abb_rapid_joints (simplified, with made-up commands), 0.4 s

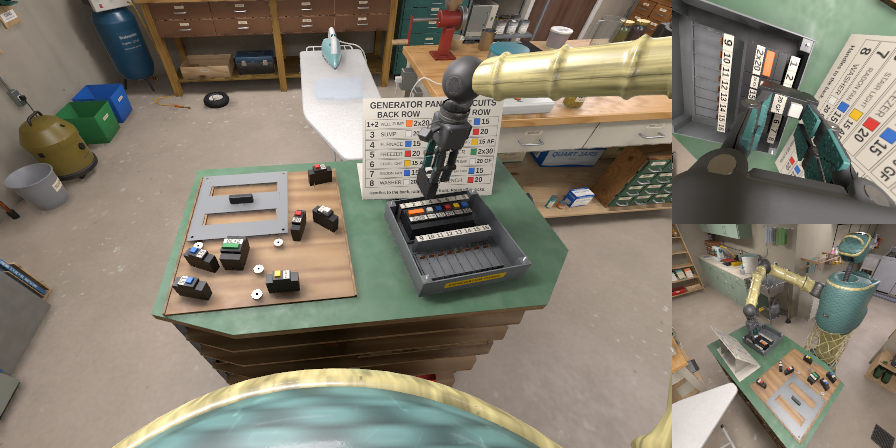R joints 122 45 49 101 -70 -69 -56, 764 -275 1063, 1 1 -100, 98 18 1, 41. Torso joints 717. Base. Head -1 48. Camera 129 -2 1564, 67 -1 -74, -2 -100 0
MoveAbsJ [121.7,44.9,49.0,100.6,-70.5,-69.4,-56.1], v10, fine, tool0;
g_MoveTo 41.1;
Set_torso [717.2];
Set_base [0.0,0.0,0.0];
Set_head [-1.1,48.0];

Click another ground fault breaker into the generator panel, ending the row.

MoveAbsJ [124.0,53.8,45.0,100.8,-73.2,-70.9,-63.9], v300, fine, tool0;
g_MoveTo 31.3;
